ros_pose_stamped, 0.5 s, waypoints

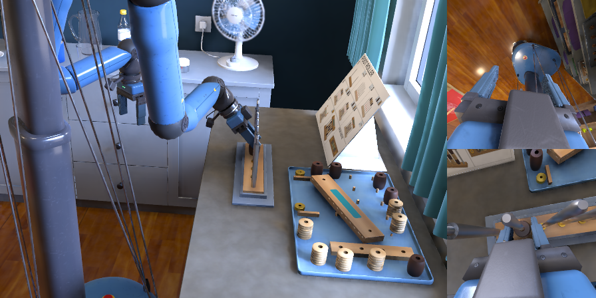R 526 -89 79, 49 -42 -76, -66 -76 0, 40. L 256 233 106, 0 0 -100, 10 -100 0, 94. Base. Camera -476 -1188 832, 55 69 -47, 80 -60 4
right_pose: {position: {x: 0.5263, y: -0.0891, z: 0.0792}, orientation: {x: 0.879, y: -0.329, z: 0.323, w: 0.121}}
right_gripper: {position: 0.0396}
left_pose: {position: {x: 0.2560, y: 0.2331, z: 0.1063}, orientation: {x: 0.999, y: 0.050, z: 0.001, w: 0.002}}
left_gripper: {position: 0.0940}
base: {forward: 0.0000, left: 0.0000, turn_left: 0.000}

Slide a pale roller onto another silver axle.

right_pose: {position: {x: 0.4994, y: -0.0666, z: 0.1238}, orientation: {x: 0.879, y: -0.326, z: 0.324, w: 0.125}}
right_gripper: {position: 0.0536}
left_pose: {position: {x: 0.2562, y: 0.2330, z: 0.1064}, orientation: {x: 0.999, y: 0.045, z: -0.001, w: 0.001}}
